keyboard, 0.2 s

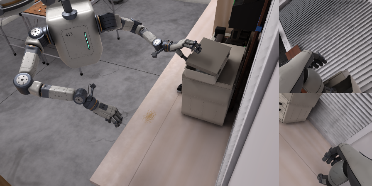R -210 909 754, 13 99 -4, 97 -14 -18, 36, tips 15 21 125, 21 72 125, 4 72 125, -13 73 122, -28 75 109. L 224 723 1010, 74 46 -49, -38 89 26, 70, tips 15 -4 124, 21 -90 125, 4 -90 125, -12 -90 122, -28 -92 108. Camera 1207, -6 69 72, 100 9 0

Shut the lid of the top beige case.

R> x1 L> a9 f1 w6 x1
